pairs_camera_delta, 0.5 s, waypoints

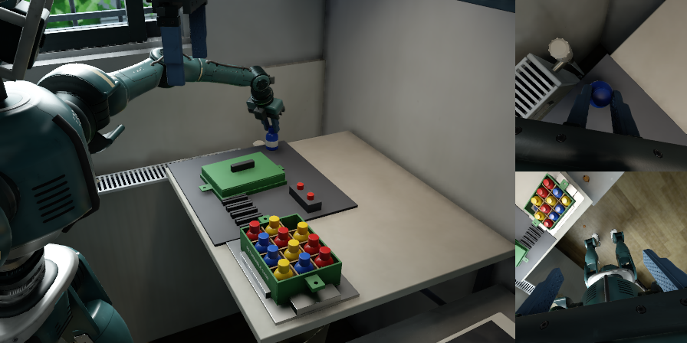R -93 -148 640, 1 87 49, -13 49 -86, 110. L 47 -145 1572, 23 63 74, 83 27 -48, 27. Base. Camera 1597, -1 -87 -49

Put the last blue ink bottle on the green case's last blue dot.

L: position x=+0 y=-13 z=-11 rotation rx=+0.4 ry=+0.2 rz=-0.3 grip=-10 | base forward=-1 left=+0 turn_left=+0.0
